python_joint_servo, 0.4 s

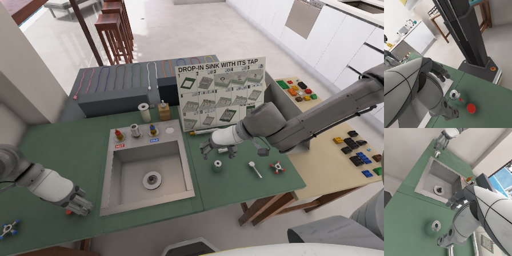R joints 84 74 -128 135 11 -15 55, 425 -181 945, 2 -1 -100, 32 95 0, 77, tips 11 4 134, 25 97 136, 6 98 135, -11 44 71. L joints 4 59 -10 129 98 -96 -72, 363 322 920, 0 0 -100, 50 87 0, 77, tips 11 -4 134, 26 -98 135, 7 -97 135, -11 -44 71. Torso joints 802. Base. Head -12 50. Camera 128 -16 1497, 63 -13 -77, -21 -98 0
right.servo_j([1.465, 1.299, -2.241, 2.361, 0.188, -0.265, 0.959])
right.gripper.move(0.077)
right.move_thumb(0.011, 0.004, 0.134)
right.move_index(0.025, 0.097, 0.136)
right.move_middle(0.006, 0.098, 0.135)
right.move_ring(-0.011, 0.044, 0.071)
left.servo_j([0.074, 1.029, -0.183, 2.256, 1.715, -1.668, -1.265])
left.gripper.move(0.077)
left.move_thumb(0.011, -0.004, 0.134)
left.move_index(0.026, -0.098, 0.135)
left.move_middle(0.007, -0.097, 0.135)
left.move_ring(-0.011, -0.044, 0.071)
torso.move(0.802)
base.move(0.000, 0.000, 0.000)
head.move(-0.210, 0.872)

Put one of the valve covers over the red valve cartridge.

right.servo_j([1.400, 1.275, -2.232, 2.304, 0.160, -0.211, 0.915])
right.gripper.move(0.078)
left.servo_j([0.073, 1.029, -0.183, 2.258, 1.715, -1.668, -1.264])
left.move_thumb(0.011, -0.005, 0.134)
left.move_index(0.025, -0.097, 0.135)
head.move(-0.212, 0.870)
